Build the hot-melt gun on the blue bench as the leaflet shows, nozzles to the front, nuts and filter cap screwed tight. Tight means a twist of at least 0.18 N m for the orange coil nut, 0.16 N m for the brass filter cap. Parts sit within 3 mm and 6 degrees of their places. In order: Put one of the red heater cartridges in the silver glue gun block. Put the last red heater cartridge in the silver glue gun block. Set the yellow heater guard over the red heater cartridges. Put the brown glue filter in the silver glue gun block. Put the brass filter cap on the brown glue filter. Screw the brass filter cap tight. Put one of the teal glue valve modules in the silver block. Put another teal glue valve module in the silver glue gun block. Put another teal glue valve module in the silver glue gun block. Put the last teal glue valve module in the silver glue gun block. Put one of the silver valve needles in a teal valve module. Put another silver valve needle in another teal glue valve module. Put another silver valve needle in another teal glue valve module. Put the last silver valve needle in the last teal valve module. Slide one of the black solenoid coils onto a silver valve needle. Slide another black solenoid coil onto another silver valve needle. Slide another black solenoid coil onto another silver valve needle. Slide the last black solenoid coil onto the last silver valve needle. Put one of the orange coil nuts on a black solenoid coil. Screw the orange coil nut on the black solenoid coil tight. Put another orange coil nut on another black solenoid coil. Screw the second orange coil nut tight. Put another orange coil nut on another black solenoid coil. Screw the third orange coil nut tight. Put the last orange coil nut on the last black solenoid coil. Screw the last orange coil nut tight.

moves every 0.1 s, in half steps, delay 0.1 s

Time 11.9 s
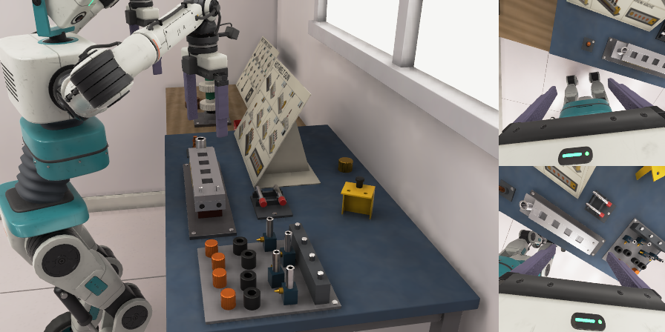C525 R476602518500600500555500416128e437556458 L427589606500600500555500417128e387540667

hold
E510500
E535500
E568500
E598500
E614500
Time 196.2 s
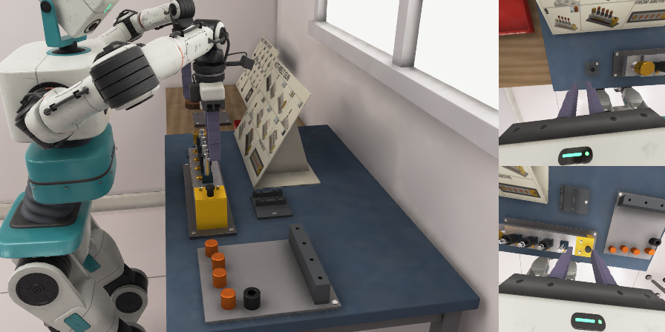C525 R481614502500600501515501401046e452551432 L453616622500600500523500403021e401569673

R533530384e455548441
R533534384
R532538386
R530542387
R530544389496500499505
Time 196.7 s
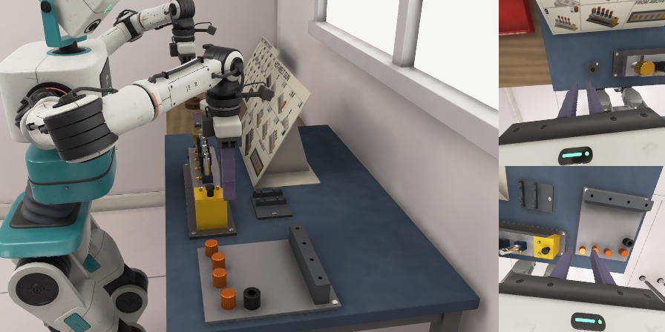C525 R490623470500600502515502401044e438565416 L453615622500600500523500403021e401569673

R530548389
R531552391
R529558398497500499497e477522487
R525562405e482514491
R522556425
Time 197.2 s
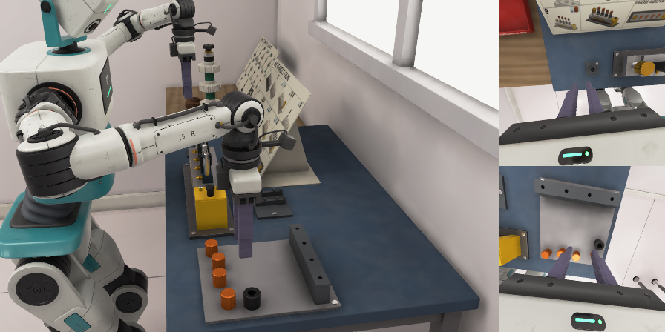C525 R497636441500600501515501401049e430575409 L453615622500600500523500403021e401569673

R515546455
R506532481
R502514493
hold
hold
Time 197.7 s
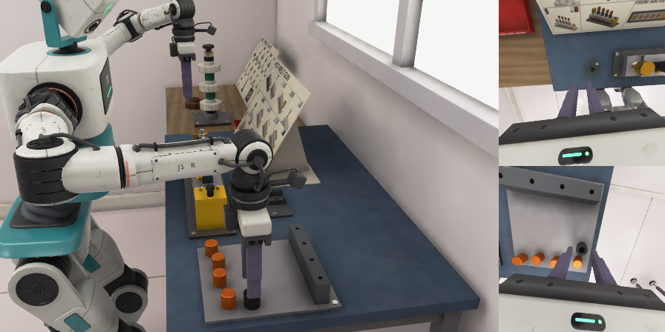C525 R500647429500600500515500401046e428577409 L453616622500600500523500403021e401569673

hold
hold
R503508501
R503518501
R501528502
R500532500
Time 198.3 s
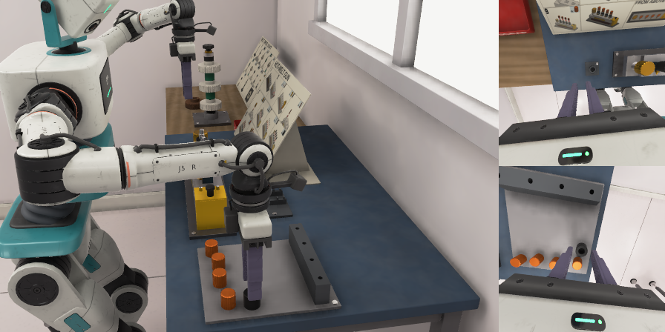C525 R501649429500600500515500401046e429577409 L453616622500600500523500403021e401569673

R500528500
R500522500500500500460
R501512502500500500460
R500504500500500500460
hold
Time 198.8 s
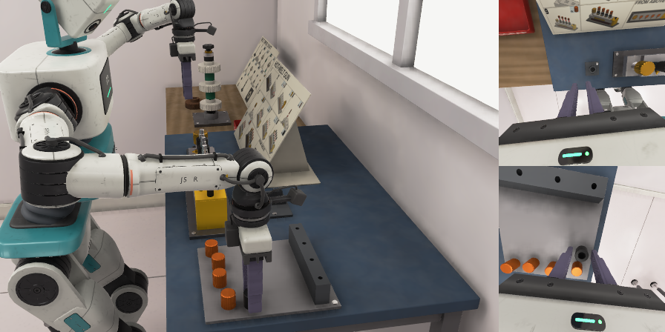C525 R501655430500600500515500401046e429578409 L453616622500600500523500403021e401569673

R500498500500500500461
hold
R501496502
R497484505
R496470514
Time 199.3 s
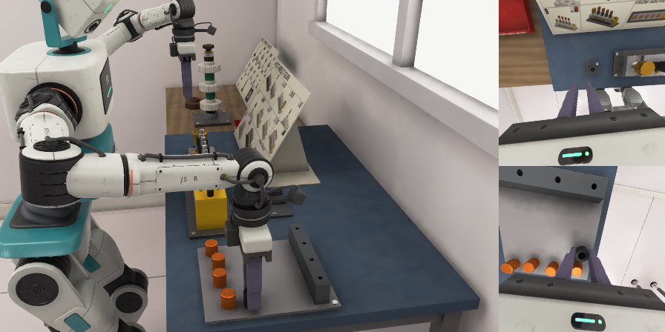C525 R501655430500600500515500401031e429578409 L453616622500600500523500403021e401569673

R489454542
R479442570
R475438589
R471442598e518472511
R470446601
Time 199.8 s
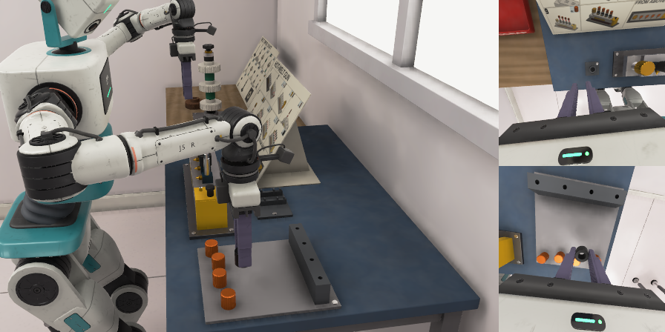C525 R496640447501600499515499401031e430576409 L453616622500600500523500403021e401569673

R470448601
R471452602
R470452605503500501500e540458533
R470454605e540450539
R470456605e544448549
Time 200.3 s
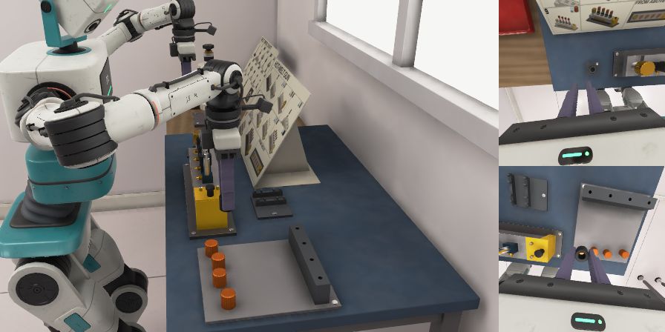C525 R488626475501600499515499401031e439565416 L453616622500600500523500403021e401569673

R470456607e546450556
R471458609e544448561
R469462609
R468468607
R472478600
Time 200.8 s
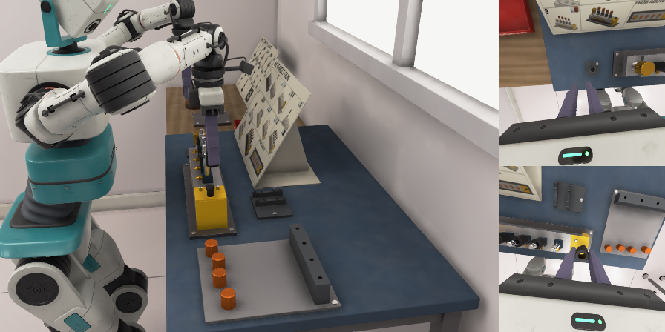C525 R479615505501600499515499401031e452551433 L453615622500600500523500403021e401569673

R476490586e526468567
R485506556
R496518525
R499514504
R500504500
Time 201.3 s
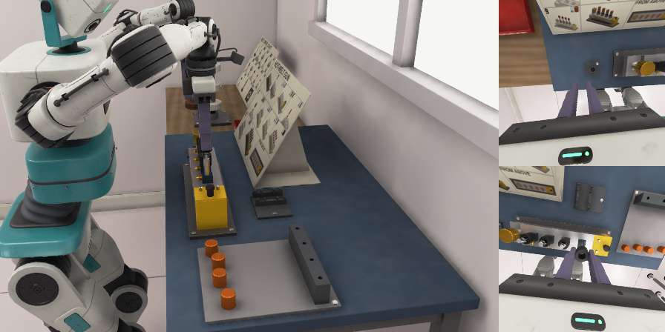C525 R475615520500600500515500401031e458544447 L453616622500600500523500403021e401569673

hold
hold
hold
R502504499
R501510502
R501514502
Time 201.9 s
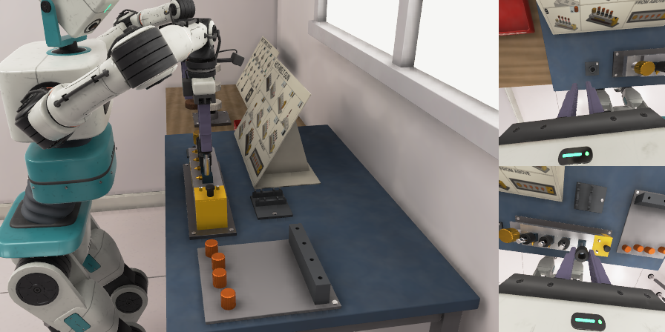C525 R475616520500600500515500401031e459545447 L453616622500600500523500403021e401569673

R500516500
R500522500
R500530500
R500534500
R500536500
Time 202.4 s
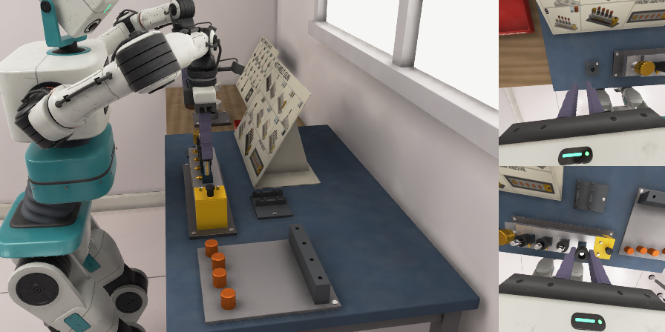C525 R475622521500600500515500401031e460547447 L453616622500600500523500403021e401569673

R500534500
R500530500e504506501
R500522500
R501512502
R500506500
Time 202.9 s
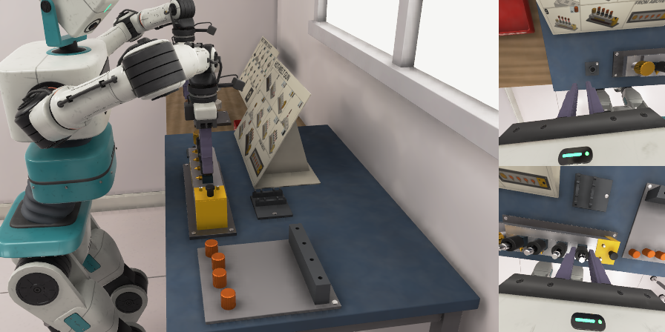C525 R475630521500600500515500401031e462550448 L453615622500600500523500403021e401569673

hold
hold
R500502500500500500515
R500502500500500500510
hold
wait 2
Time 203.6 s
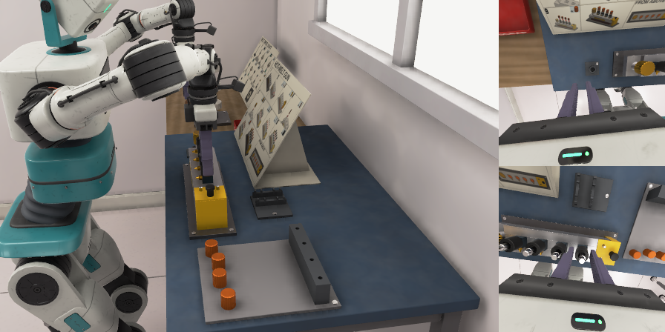C525 R475631521500600500515500401041e462550448 L453616622500600500523500403021e401569673

hold
R500492500
R500476500
R501456497
R501438496
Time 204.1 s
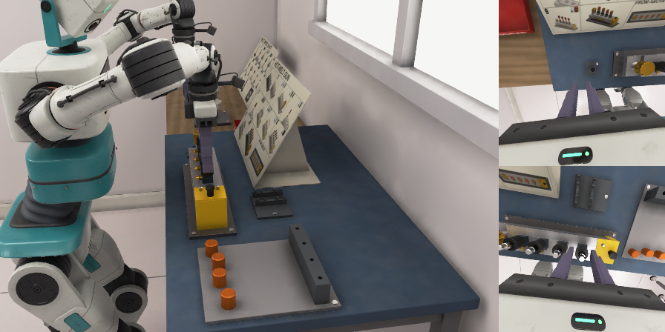C525 R475628520500600500515500401041e462550448 L453616622500600500523500403021e401569673

R501440489500490500500
R503456482500470500500
R503474470500446500500e485506473
R504486454498424501500e483516461
R505498439498410501500e484532451
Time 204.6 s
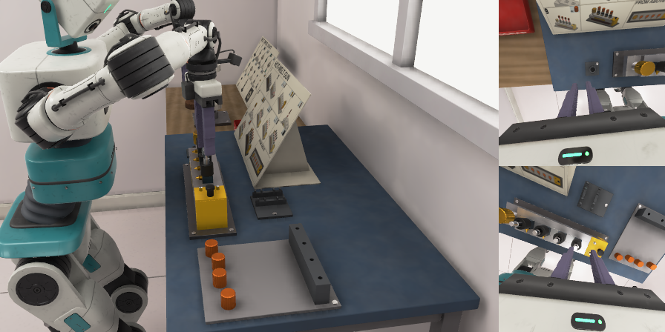C525 R475615515501600500544500410041e458548443 L453616622500600500523500403021e401569673

R506516430498404501500e480544441
R508532423498404501500e473552437
R509544419498404501500e467556439
R506554418498404501500e458556438
R506560418498404501500e453554442
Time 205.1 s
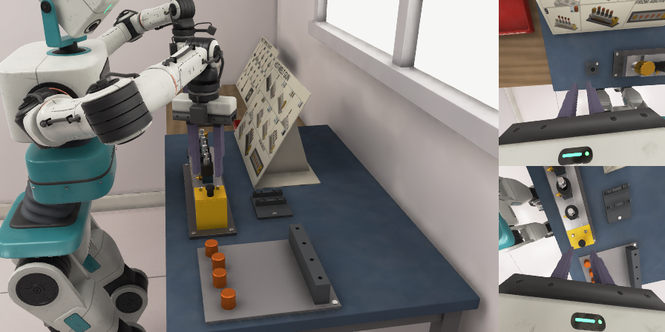C525 R477623494500600500598500480041e450560426 L453616622500600500523500403021e401569673

R507560426497410499500e455548452
R506554441499422498500
R504550448498446501500
R506554448498476501500
R506552456499494498500
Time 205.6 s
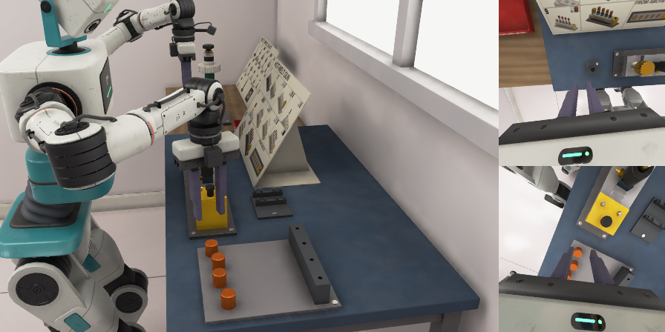C525 R479639476499600500588500547041e439573414 L453616622500600500523500403021e401569673

R503540472
R502524487
R501510496
hold
hold
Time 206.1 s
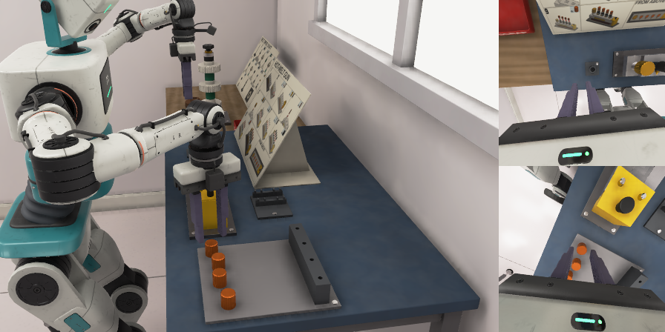C525 R479647470500600500588500547041e434577411 L453616622500600500523500403021e401569673

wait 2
R500508500
R500518500
R500528500
R500534500
R500530500
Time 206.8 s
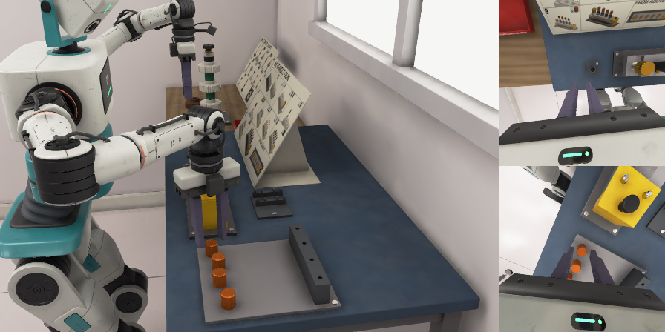C525 R479650470500600500588500547041e434578411 L453616622500600500523500403021e401569673

R500522500500500500460
R500512500
hold
hold
hold
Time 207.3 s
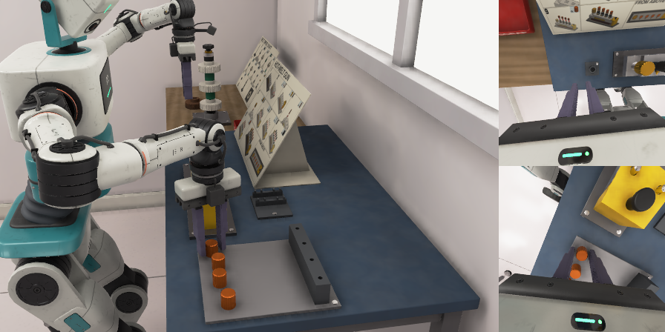C525 R479655470500600500588500547028e434579411 L453616622500600500523500403021e401569673

hold
R500496500
R500484500
R499466503
R497436511
